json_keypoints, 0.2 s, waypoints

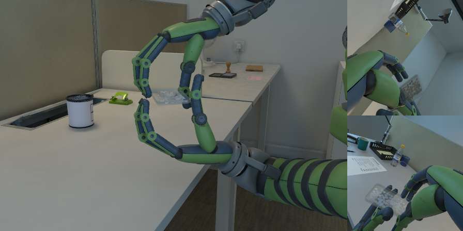R 623 -180 209, 30 3 -95, 94 -17 29, 60, tips 15 4 146, 23 80 144, 6 80 144. L 630 -144 218, 34 -22 91, -92 12 37, 85, tips 15 9 143, 23 -90 144, 6 -91 144. Camera 842 362 340, -37 -88 -28, -92 39 0
{"right": {"points": [586.2, -183.8, 323.0, 584.8, -172.9, 196.9, 660.3, -186.7, 220.5], "thumb": [14.8, 4.3, 146.2], "index": [22.8, 79.6, 144.0], "middle": [6.4, 79.5, 144.1]}, "left": {"points": [588.5, -117.7, 108.4, 581.6, -137.3, 237.7, 678.1, -149.8, 198.5], "thumb": [15.2, 9.2, 143.2], "index": [23.0, -90.4, 143.7], "middle": [5.8, -91.0, 143.6]}}

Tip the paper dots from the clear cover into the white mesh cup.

{"right": {"points": [586.1, -184.1, 323.0, 591.8, -174.5, 199.2, 653.1, -185.7, 218.3], "thumb": [15.4, 18.0, 148.1], "index": [21.8, 67.0, 141.8], "middle": [6.3, 73.2, 142.6]}, "left": {"points": [589.7, -112.7, 91.0, 581.0, -132.2, 220.8, 680.5, -145.1, 180.5], "thumb": [15.3, 10.3, 143.2], "index": [23.0, -91.8, 143.7], "middle": [5.8, -91.7, 143.7]}}
